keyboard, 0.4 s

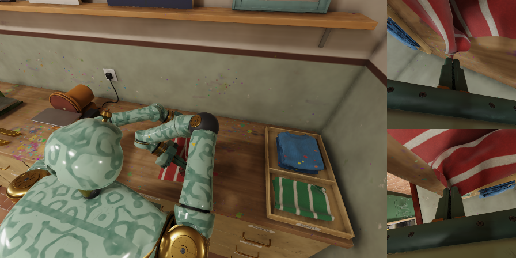R -46 655 468, 75 64 -16, 28 -8 96, 2. L -21 643 703, 81 58 11, -42 43 80, 2. Base. Camera 738, -1 68 73, 100 1 0

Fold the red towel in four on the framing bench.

R> a19 f15 w3 k2 e1 l4 x2 L> a18 f15 w4 k2 l3 x2
